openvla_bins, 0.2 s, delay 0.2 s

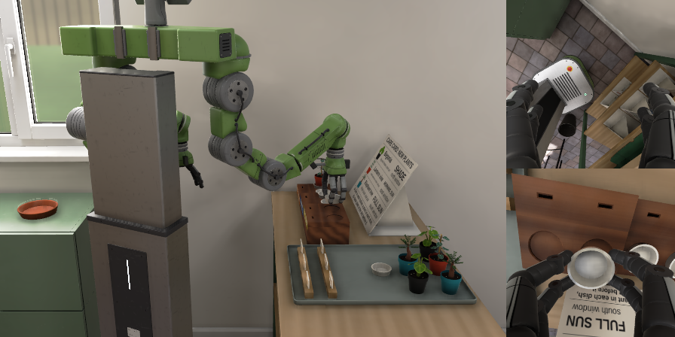R 283 100 1838, 1 95 30, -16 -30 94, 42, tips 18 -28 146, 18 30 146, -18 29 146, -18 -28 146. L -270 73 1982, 1 95 31, 82 -18 54, 126, tips 18 74 147, 18 -74 147, -18 -74 147, -18 74 147. Base. Camera 797, -1 -95 -31

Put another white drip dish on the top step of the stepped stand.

128 128 129 128 128 128 56 128 128 128 128 128 128 128 128 128 128 128 128 128 128 128 128 128 128 255 128 128 128 128 128 128 128 128 128 128 128 128 128 128 128
